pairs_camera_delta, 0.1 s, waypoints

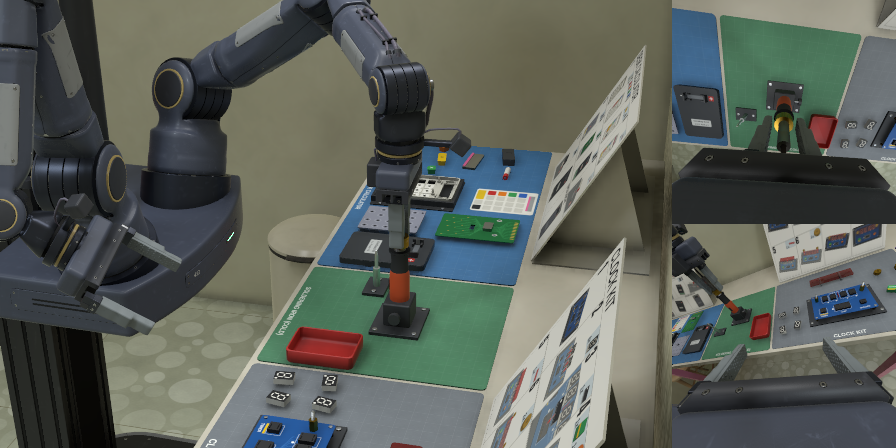R -237 91 1488, 86 47 19, -19 65 -73, 110. L 93 14 1644, 2 90 43, -24 43 -87, 34. Base. Camera 1675, -2 -90 -43

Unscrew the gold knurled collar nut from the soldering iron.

R: position x=+0 y=-1 z=+0 rotation rx=-0.1 ry=+0.0 rz=+0.0 | L: position x=+0 y=+0 z=+0 rotation rx=+0.1 ry=+15.9 rz=+7.3 grip=-34 | base forward=+0 left=-1 turn_left=+0.0
